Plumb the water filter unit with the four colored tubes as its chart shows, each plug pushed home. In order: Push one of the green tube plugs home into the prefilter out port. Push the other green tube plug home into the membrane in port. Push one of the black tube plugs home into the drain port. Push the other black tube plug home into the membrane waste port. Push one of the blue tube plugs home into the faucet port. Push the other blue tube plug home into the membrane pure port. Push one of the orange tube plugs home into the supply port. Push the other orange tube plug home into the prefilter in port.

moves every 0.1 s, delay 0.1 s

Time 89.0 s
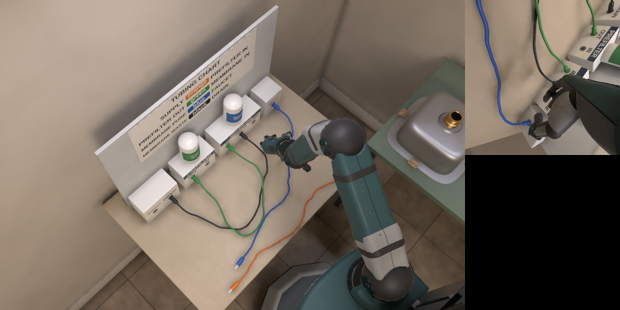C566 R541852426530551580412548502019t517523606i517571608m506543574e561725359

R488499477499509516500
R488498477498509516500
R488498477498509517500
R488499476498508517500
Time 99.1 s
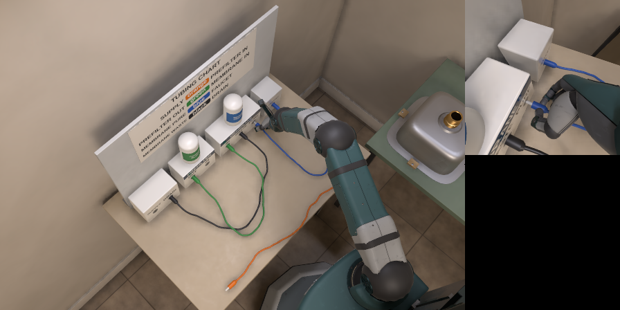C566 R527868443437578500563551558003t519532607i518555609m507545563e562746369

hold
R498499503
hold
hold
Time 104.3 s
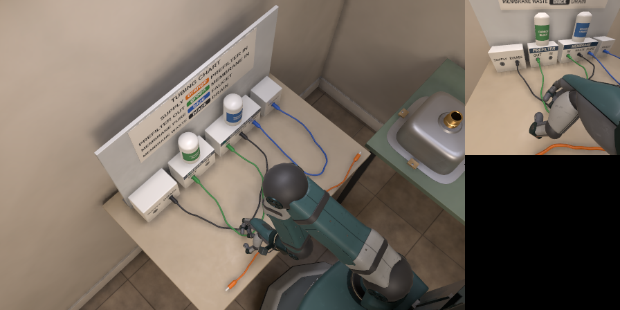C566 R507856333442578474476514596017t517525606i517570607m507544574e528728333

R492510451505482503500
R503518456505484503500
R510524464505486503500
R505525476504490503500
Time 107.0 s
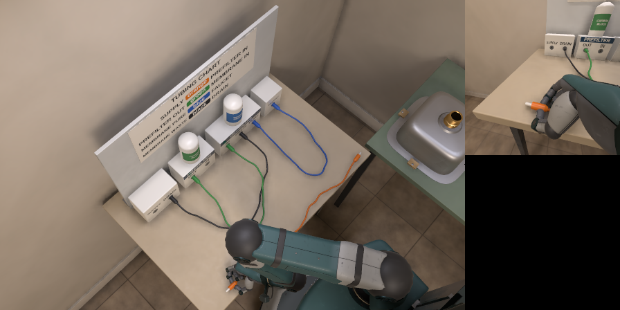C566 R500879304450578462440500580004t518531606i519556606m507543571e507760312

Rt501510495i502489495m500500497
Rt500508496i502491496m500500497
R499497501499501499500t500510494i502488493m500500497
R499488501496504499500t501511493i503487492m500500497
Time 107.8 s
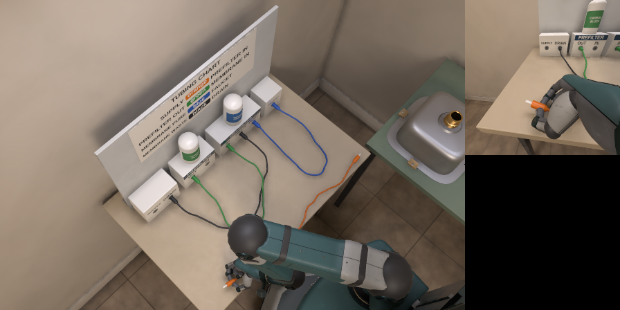C566 R498872305448575459447509585002t519533606i518557608m507544564e509750312

R479495518488514498500m500501499
R478498520488514497500t500507496
R478499521488514497500t500508495i502489494
R478499521489514498500t500510494i502488493
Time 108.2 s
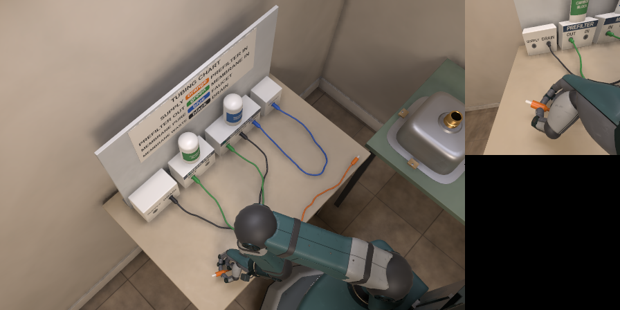C566 R489869312442569457466527590003t519533607i518557608m507545562e513741315

R478498521489514498500t500511493i503486491
R477498521489515498500t501513492i503485490
R477499521489515498500
R477499522489515498500
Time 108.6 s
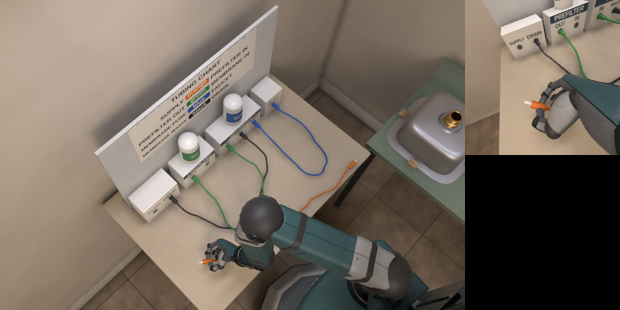C566 R479868321434563459486543589003t518533607i520557608m507545562e516736318

R477498522489515498500
R477498521489515498500
R477498521489515498500
R477498522490515498500
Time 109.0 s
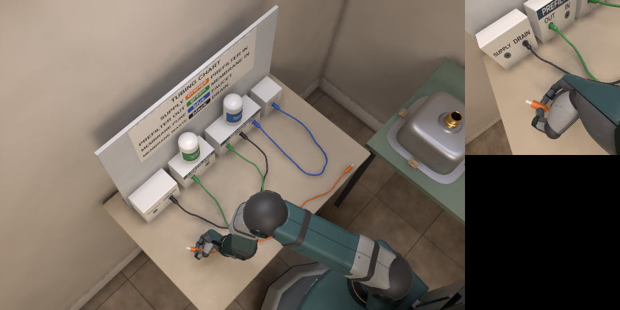C566 R469867330427559464507558581003t518533606i518557608m507545562e517734320

R476499522490516498500
R476499522490516497500
R477500521490515497500
R479501520491514498500
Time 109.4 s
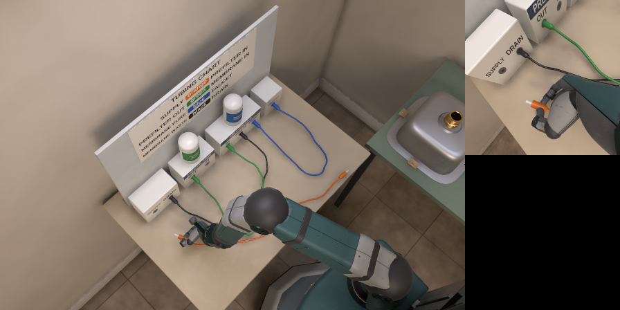C566 R458867339422556473527569567003t518533606i518557608m507545562e518735322

R479502519492514498500
R479503519493513498500
R481503519494511499500
R484503517497508499500
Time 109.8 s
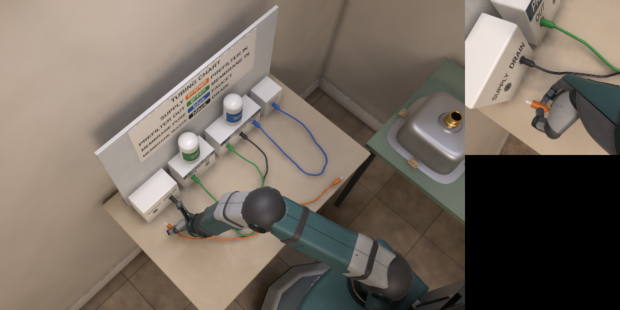C566 R448867348419556483541575551003t519533606i518557608m507545562e517739323

R487501514499504500500
hold
R499499502500500500500
hold
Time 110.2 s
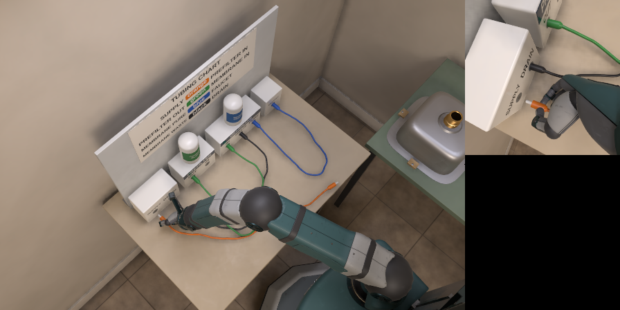C566 R443868354418556487545577545003t519533606i518557608m507545562e516742325

hold
hold
R500500500
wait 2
R496499504500501500500
R493499508499502500500
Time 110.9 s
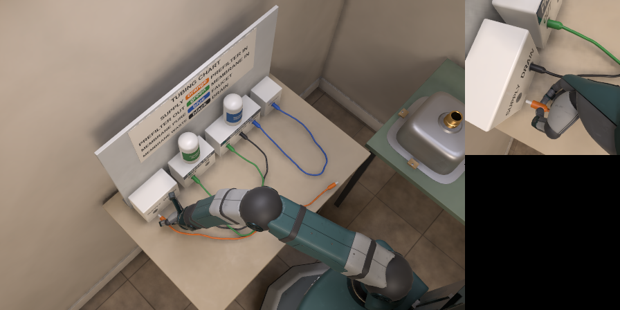C566 R443868354418556487545577545003t519533606i518557608m507545562e516742325

R493499508
R494499506500501500500
R495499506500501500500
R495500505
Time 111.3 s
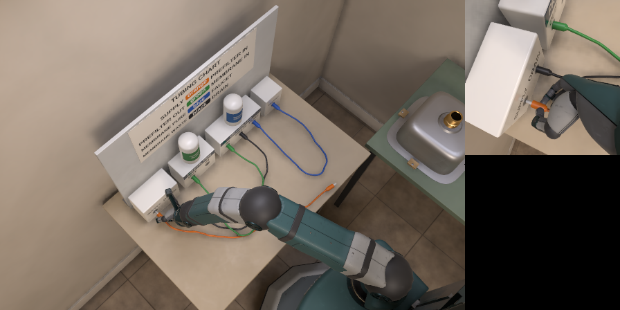C566 R440868357418556489546577544003t519533606i518557608m507545562e516744326

hold
R497499503
hold
R498499502
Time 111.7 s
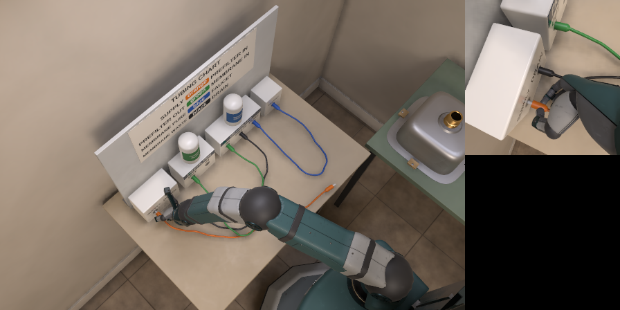C566 R439868358418556489547577543003t518533606i518557608m507545562e516745326

hold
hold
R497499502t503520488i505478484m500500501
R497499502500501501500t504526482i507474478
R496498503i507473477
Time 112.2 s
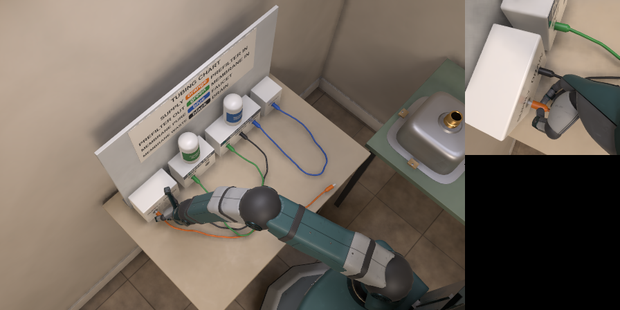C566 R439868358418556489547577543003t518534606i518557608m507545562e516745327

R495498503500501501500t504528480i507472476
R493498504500502501500
R493498505
R492497506500501500500
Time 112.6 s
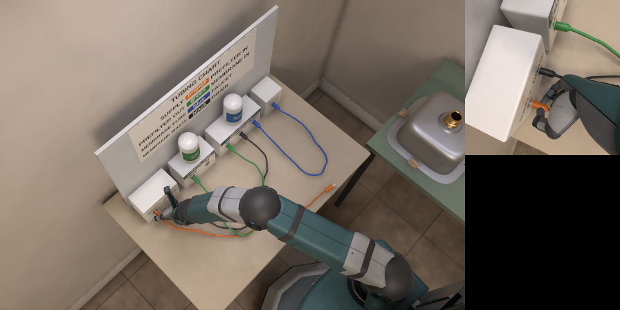C566 R439868358417555490547578542002t517534606i518557608m507545563e516745327

R490497508499501499500
R489496509
R487495510500501501500
R485495511500501501500
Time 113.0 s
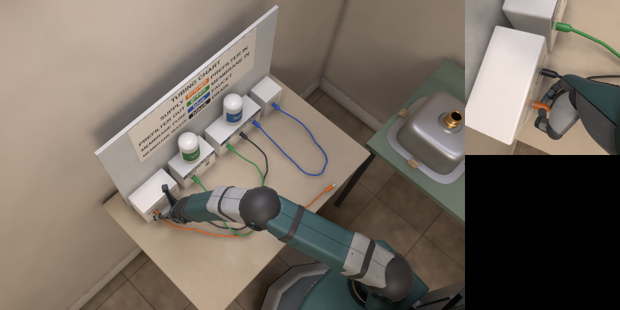C566 R438868359418557491549577541001t514535606i518558609m507545563e515746327

R487494510
R487495510
hold
hold
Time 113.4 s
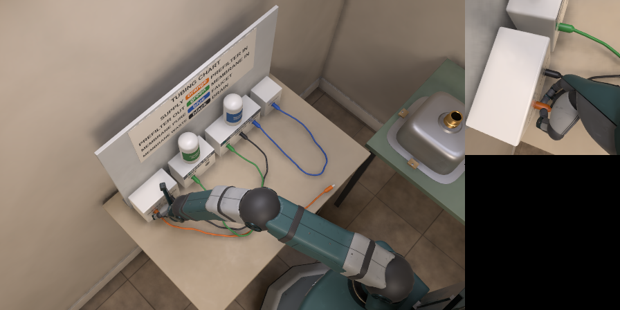C566 R436867360418557491550577540001t512536605i518559609m507545563e515747327

R494497505500500501500t508520488i506475483
R498499501t503507497i502490496
R500500500500499500500t500499500i500501500
R500500499t500497500i500503499
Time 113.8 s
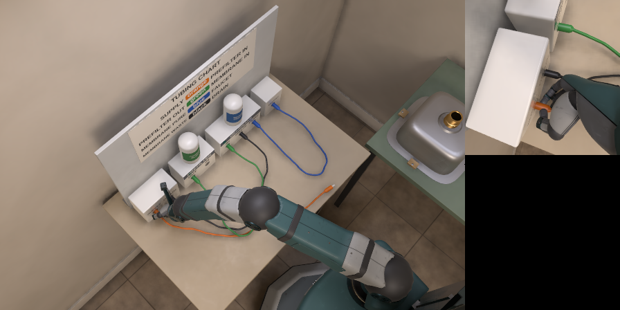C566 R437867361418557492550578539001t512536606i518558609m507545563e515747327

R500500499t500495500i499506499
R503499498t502488500i498512499m500499505
R508497495t504487500i499510499m500500506
R513496492t504493501i499506499m500500506
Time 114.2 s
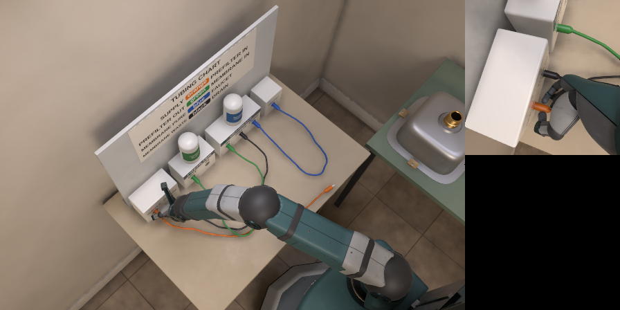C566 R438867360418557491550577539014t512527606i517567608m507544566e516746327

R519492494t504499501i500502499m499500506
R523485497501500500500
R527476493503496501500m500499504
R530471487506490502500m500499502
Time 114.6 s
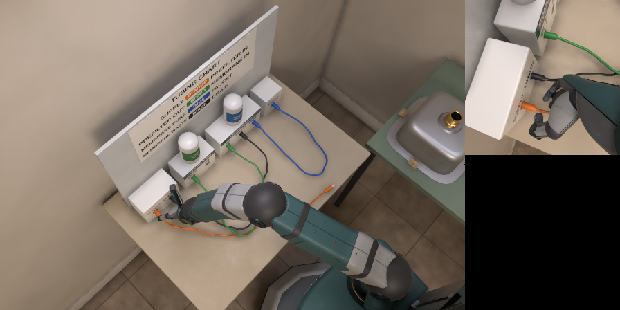C566 R446862357418557491549577541019t517524607i517570607m506544572e518739326

R530474489509487502500t500501500
R529482496511486503500i500499500
R527492505512486503500
R527497511513487502500
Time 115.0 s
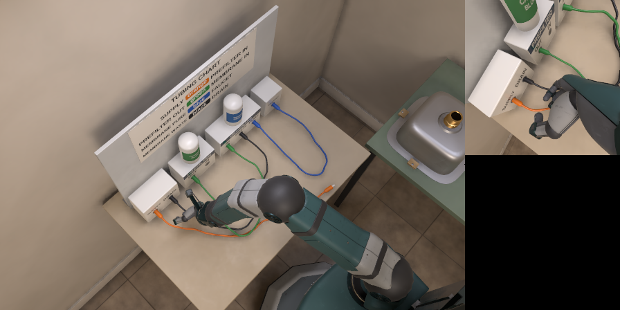C566 R459853354418555483536572560018t517524607i517571607m506543574e525725325

R527499513513488502500
R528499513514489501500
R527499514515489501500
R527499514515489500500
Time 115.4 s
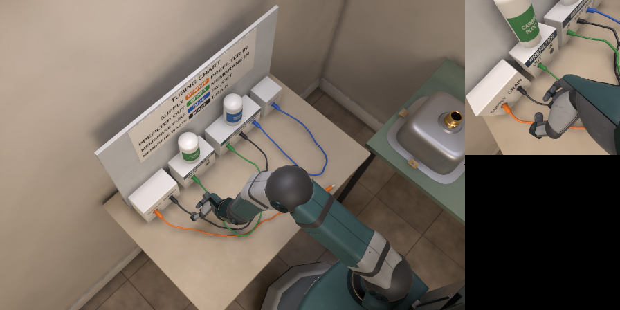C566 R471852359421558480522558579017t517525607i517570607m506543574e529723330

R527499513516490500500
R527498513516491499500
R527498513516492498500
R526499513516492498500
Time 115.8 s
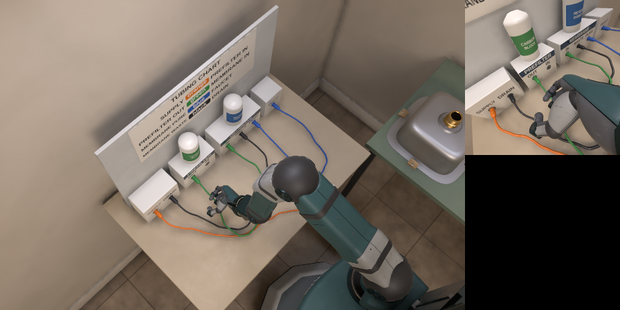C566 R482851364424563483510537592017t517525607i517570607m506543574e533723335

R526499512517492497500
R526499512517493496500
R526499512516494496500
R526499511516494495500
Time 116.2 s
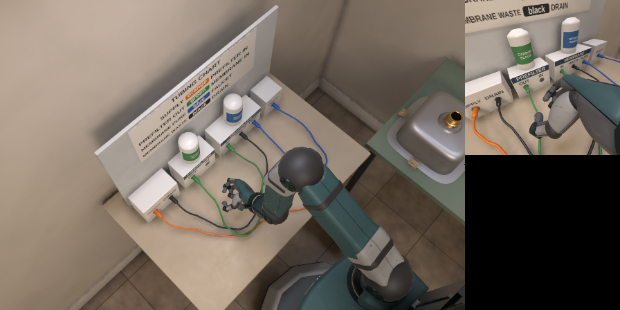C566 R494851370430570491500513599017t517525607i517570607m506543574e536724341

R526499511517494494500
R526499511517495494500
R526499510516495493500
R526499509516496492500
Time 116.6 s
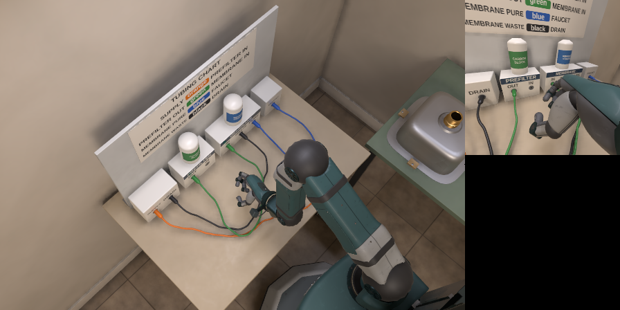C566 R505851375437577504492488599017t517525607i517570607m506543574e540727347

R526500509515496491500
R527501509515497490500
R527500508515497490500
R527500507514497489500
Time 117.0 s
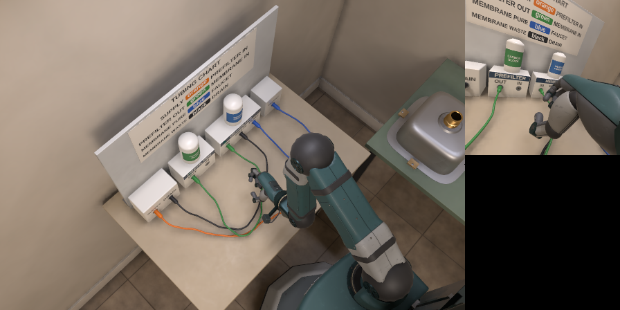C566 R517851379448583519483468593017t517525607i517570607m506543574e545730353

R528501507514498488500
R528501507513498487500
R529502505512498486500
R530502504512498485500
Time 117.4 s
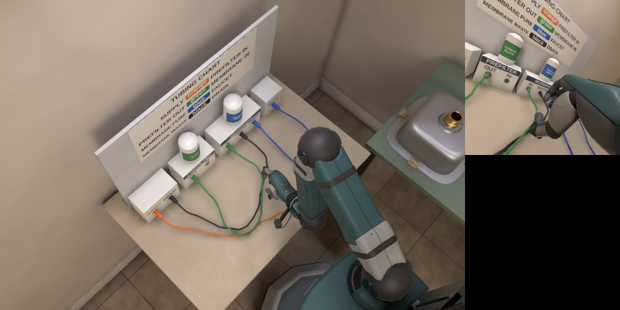C566 R530851382463586534472454584017t517525607i517570607m506543574e550733358

R530502504510499485500
R531503503509499484500
R533504501507499483500
R533505499505499483500
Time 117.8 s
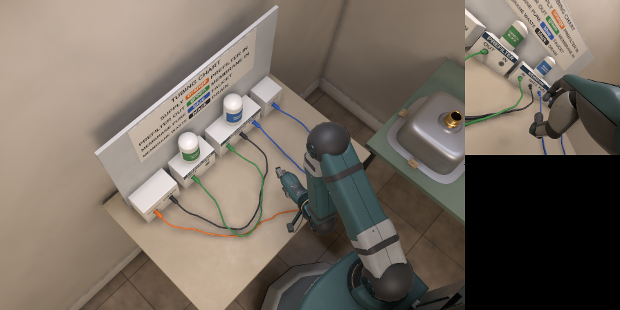C566 R544852383483587547458451576017t517525607i517570607m506543574e556736363

R534506497503500482500
R536506497501500482500
R536506498499500481500
R535507500497500481500
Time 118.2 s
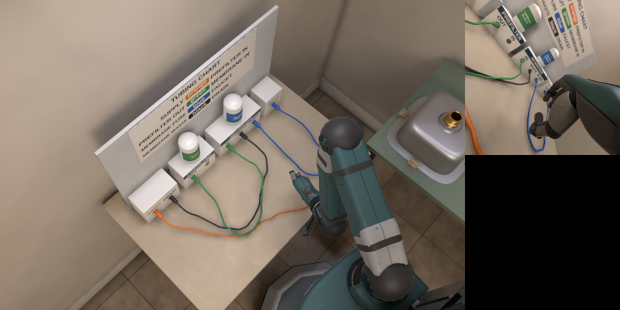C566 R559855382506587549446461575017t517525607i517570607m506543574e564737367

R536508501496500481500
R536510501496499482500
R533517498496498483500
R529524496496498485500
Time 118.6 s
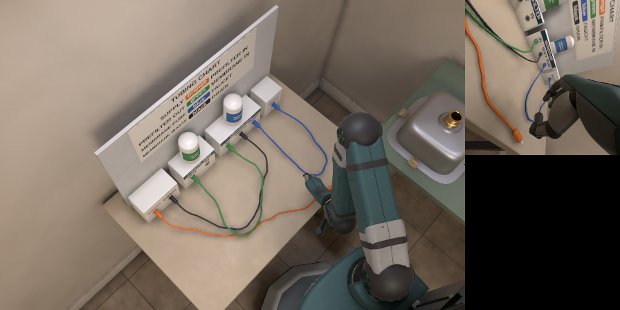C566 R575859382528585545437481575017t517525607i517570607m506543574e574734368

R520525499496498489500
R511520504497498493500
R505511504499499496500
hold
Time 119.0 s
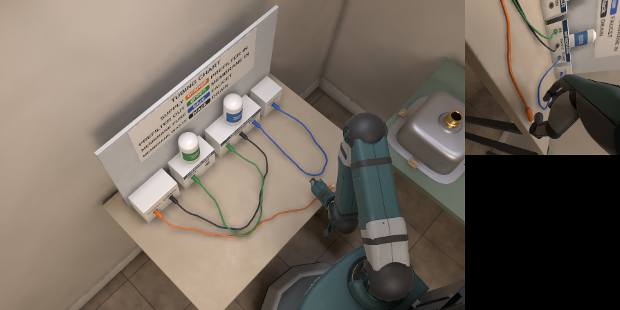C566 R583868382539582542432494574017t517525607i517570607m506543574e580742372

R500500500500500500500
hold
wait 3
R503507504500501500500t501504500i501495501
R506514507500502499500
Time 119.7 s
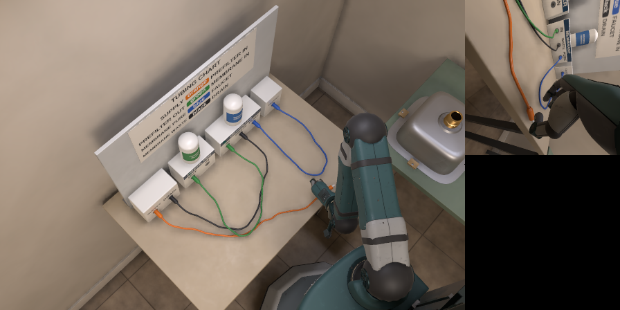C566 R583869382539582542432495573017t517525607i517570607m506543574e580742373

R508516508500502499500
R508515508501502500500t500502500i500494500
R506513506501502500500t500502500i500494500
R504510504t500497500
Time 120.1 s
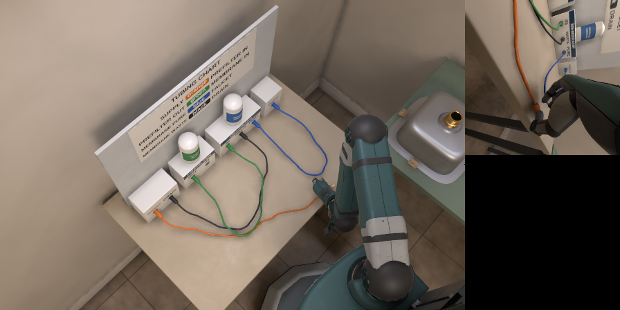C566 R586875385541581542434495575011t517528607i518565608m506543574e583749375

R502505502500501500500i501494500
R501502501i501494500
Rt500498500i501494500
Ri501494499
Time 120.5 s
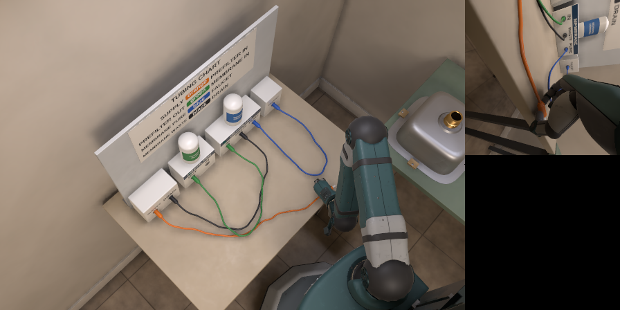C566 R587878386542581541436494576009t517526606i518558609m506543574e584751375

Rt500503499i500497498
Rt500509497i501493495m500500498
Rt501514495i502490493m500500497
R500500500t501509497i502492496m500500497
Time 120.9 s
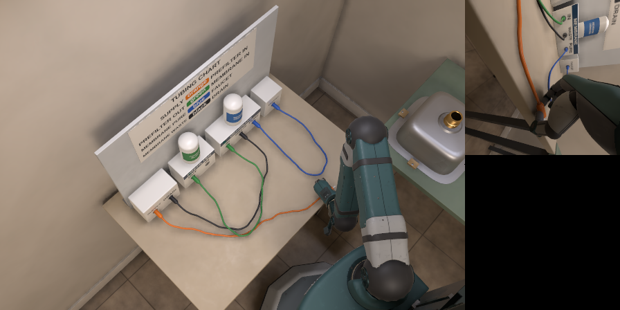C566 R587878386542581541436494576006t517528606i519554607m506543574e584751375

Rt501505497i502492495m500500497
Rt501505496i502490494m500500497
R500494500499499499500t501507495i501488492m500500497
R499482500498497497500t500509494i500486491m500500497
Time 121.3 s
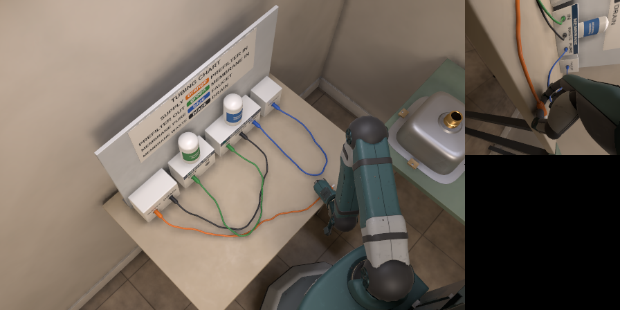C566 R587878386542581541436494576003t518531607i521555608m506543570e584751375

R493474500497493494500t500507495i499487492m500500497
R485473500496489492500t499503497i501491495m500500497
R477479501496486492500t499502497m500500497
R470488502497484492500m500500497
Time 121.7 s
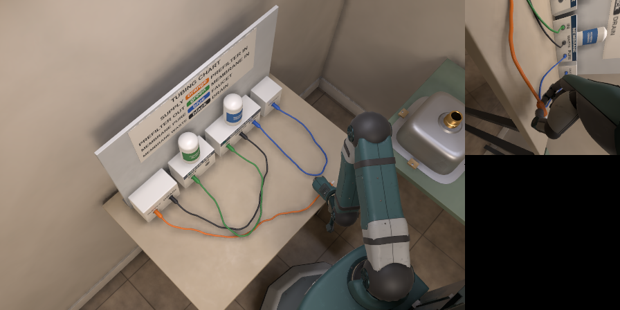C566 R584868386544580542428503569003t518532607i519556608m506543566e581738371

R466495502497483492500m500501498
R464498502497483492500
R463498501497483492500
R463499501497483492500
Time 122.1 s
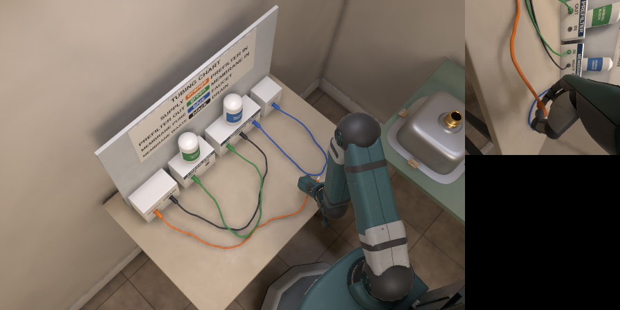C566 R570865388542576549414515549004t518531607i519556608m506544563e571731366

R462499501498483492500
R462499501498482492500m500501500
R461499501498483492500
R460499501498483492500
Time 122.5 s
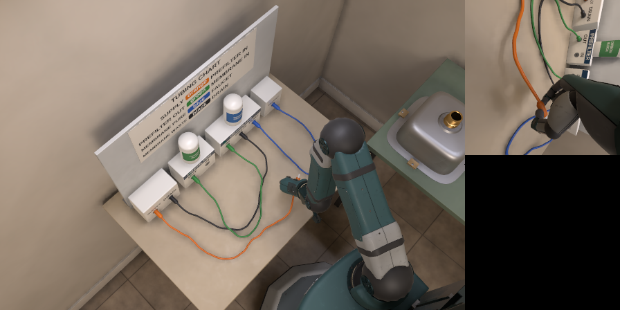C566 R555864389537573557407528525004t518531607i519556608m506544563e560727360

R460498501498483492500i502492496
R460498501499483492500
R459499501499483492500t499504496i502490494
R458499501499483492500t499506496i501489494
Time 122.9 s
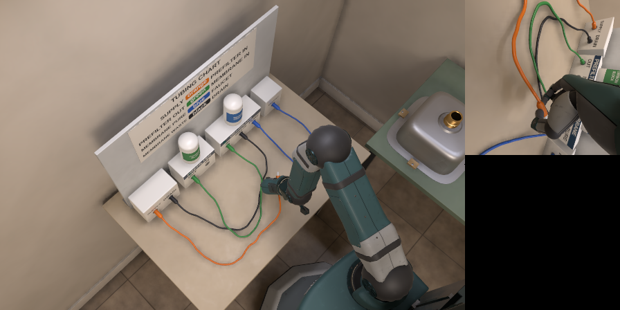C566 R538863390530571564408539500004t518531607i520556608m506545563e552725354

R458498501499483492500t500508495i501488493
R457498501499482492500t500509494i501486491
R457499501500482492500t500510493i502485490
R456500501500483492500t501510493i503484489
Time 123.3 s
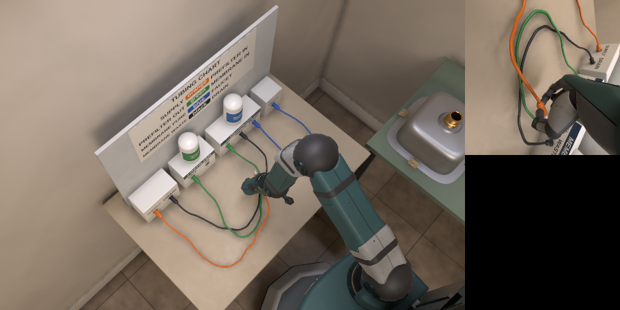C566 R520863392521569569417550476004t518532607i520556609m506545563e544725349

R457502502499484492500i502484489
R460505504499484492500i503485490
R462508506500485493500
R464512508500486493500
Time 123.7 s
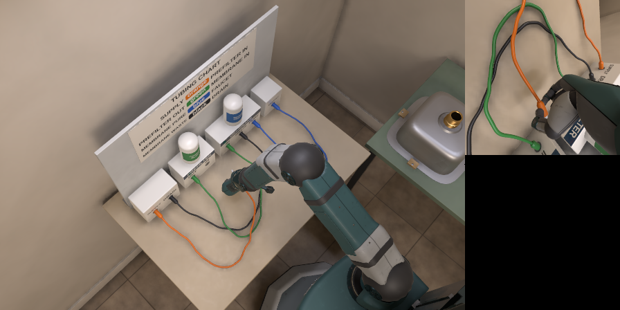C566 R502864394512567573433559456003t518532607i518556608m506545563e537729346

R469512510500490495500
R476507511500494497500
R485503508
R494500504t499508493i503486491m500500499
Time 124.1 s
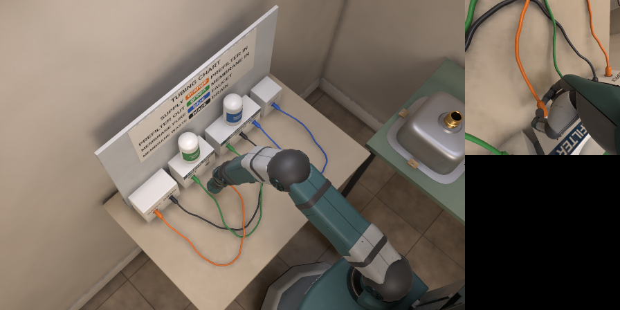C566 R489868399505567574445564446003t518532607i518556608m506545563e532737346

Rt499507494i503487492
Rt499502496i502491495
Rt499501497
hold
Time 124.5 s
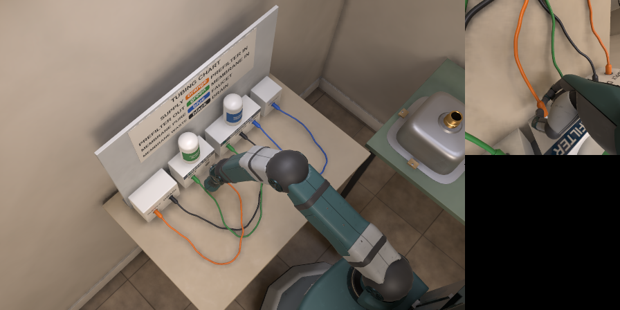C566 R487868400505567574445564446004t518532607i518556609m506545562e531738346

hold
hold
R498500501499499499500
R497500503498498497500
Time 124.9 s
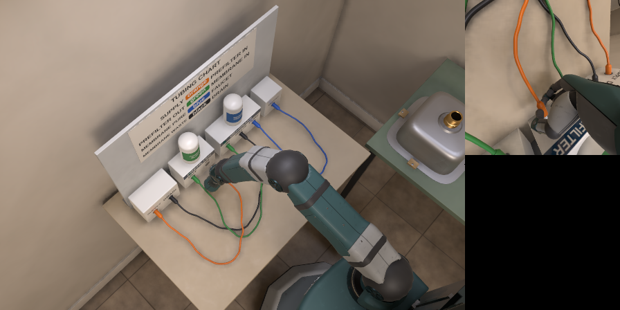C566 R487868400505567574445564446005t518531606i519555608m506545562e531738346

R496500504498498496500
R496500504498499497500
R496500504498499497500
R496500504498499497500
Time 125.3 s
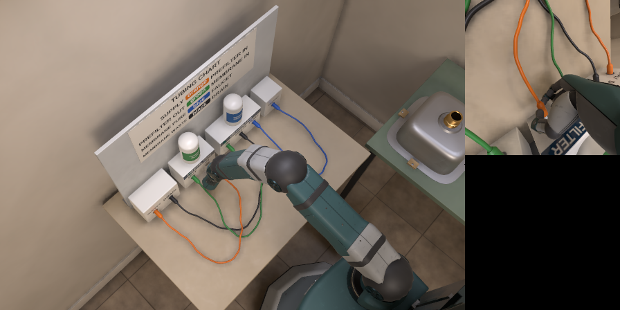C566 R485868401506569572450565443005t518531606i519555608m506545562e531740347

R496500505499499498500
R496500505
R496499504
R496500503
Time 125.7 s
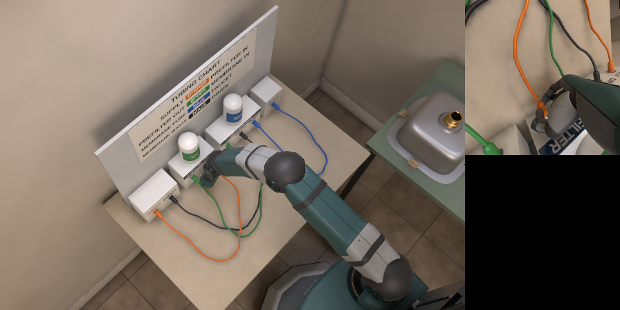C566 R484868403507570571452565441005t518531606i519555608m506545562e530742347

R497500503
Rt498505497
Rt498507496i501490494
Rt499508495i502489493
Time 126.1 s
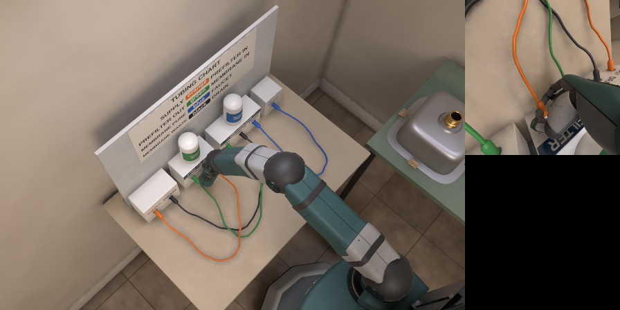C566 R483868404507570571452565441005t519531606i519555608m506545562e530743347

Rt499509494i503486492
Rt499510493i504484490
Rt499513491i504481487m500500501
R498499502503497502500t501522484i507474478
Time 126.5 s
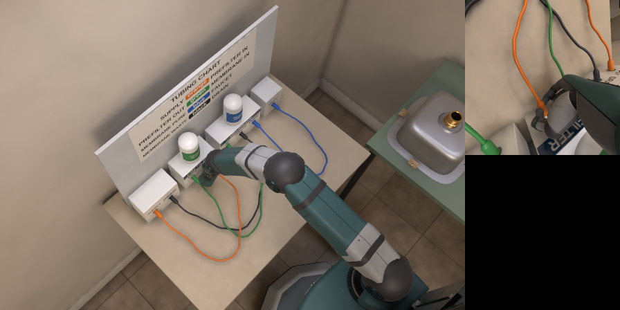C566 R483868404507570571452565441003t519532607i518556608m506545562e530743347

R498499502505495503500t501524483i507473477
R498498502506494503500t501527481i507470475
R497498503505495503500
R496498504503497502500
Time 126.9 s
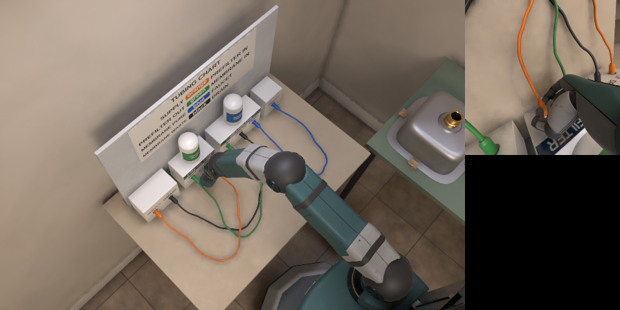C566 R483868404501566575454567442003t519533607i519557608m506545563e531742347

R495497505
R493496507501499500500
R492496509t501525480i507469473
R491495511
